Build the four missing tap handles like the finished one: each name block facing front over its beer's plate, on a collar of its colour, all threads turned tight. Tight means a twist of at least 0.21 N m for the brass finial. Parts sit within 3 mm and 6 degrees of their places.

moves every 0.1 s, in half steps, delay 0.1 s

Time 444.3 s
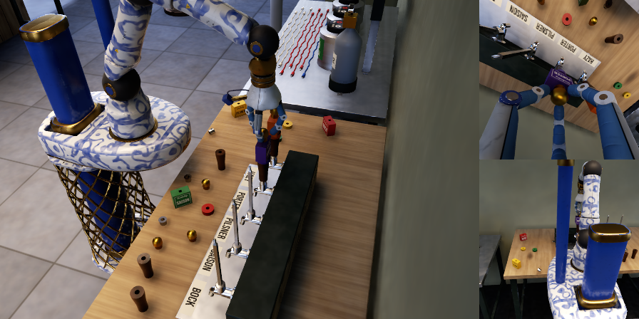C540 R510658461500600500521500598033t500475647i521512647m479512647e440571494

R500500500500396500500t500505500i495497500m505497500
R500500500500400500500t500505500i500499500m501500500
R500500500498412499500t500503499i496496498m504498498
R500500500498434499500t500505497i492493495m509496496
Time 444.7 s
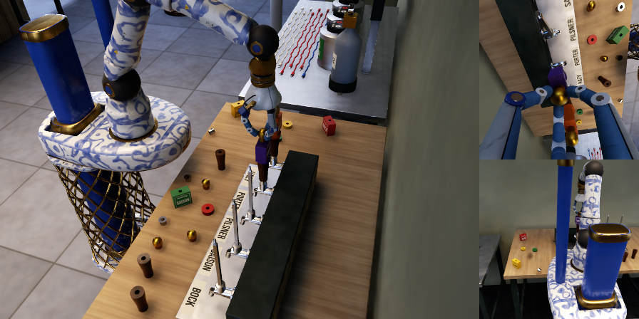C540 R511658461500600500446500584025t500480647i518512648m482510647e439571492

R500500500500490500500t500508495i487491493m513494493
R500498500500544500500t500507497i490493495m511496495
R500498500500580500500t500505498i491495496m508496496
R498498499502598501500
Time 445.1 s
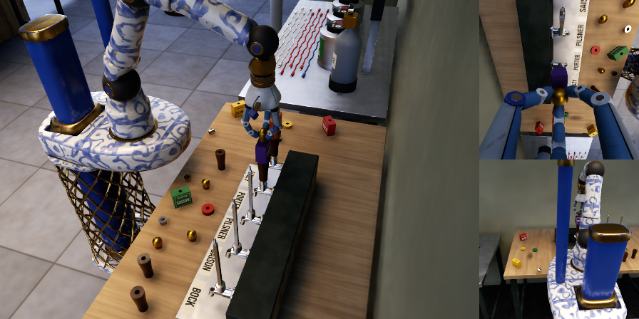C540 R511658461500600500436500577023t500481646i518510647m483510646e439571492

R500498500502604501500t500507497i489495495m509495496
R500498500500604500500i488495494m510494495
R500498500501604498500t500508496i487494494m511494495
R500498500501604498500
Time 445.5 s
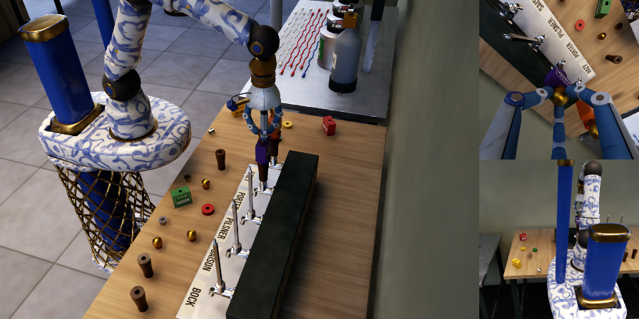C540 R511658461500600500509500600023t500481646i518510647m483510646e440571494

R500498500502604501500
R500498500502604501500t500508497i487495494
R500498500500604500500
R500498500500606500500
